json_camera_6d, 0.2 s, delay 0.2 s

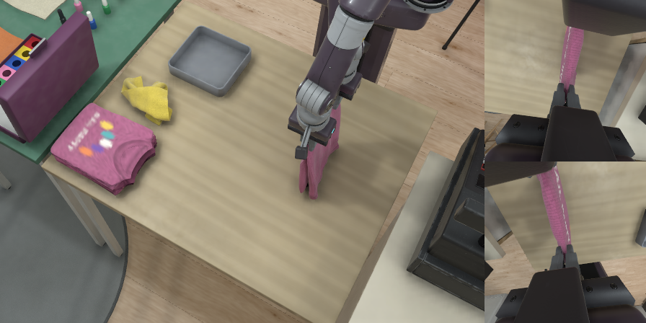R 225 -149 1299, 5 41 91, -87 -44 24, 8. L 159 -44 1242, 6 38 92, 87 43 -24, 8. Base. Camera 1300, 0 -48 -88
{"right": {"position": [0.225, -0.149, 1.299], "rotation": [-0.497, 0.801, -0.333, -0.866, -0.437, 0.242], "gripper": 0.008}, "left": {"position": [0.159, -0.044, 1.242], "rotation": [0.491, -0.816, 0.305, 0.869, 0.435, -0.237], "gripper": 0.008}, "base": [0.000, 0.000, 0.000]}

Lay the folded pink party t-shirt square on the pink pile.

{"right": {"position": [0.225, -0.168, 1.264], "rotation": [-0.497, 0.802, -0.332, -0.867, -0.438, 0.240], "gripper": 0.005}, "left": {"position": [0.158, -0.063, 1.207], "rotation": [0.491, -0.816, 0.305, 0.869, 0.436, -0.234], "gripper": 0.004}, "base": [0.000, 0.000, 0.000]}
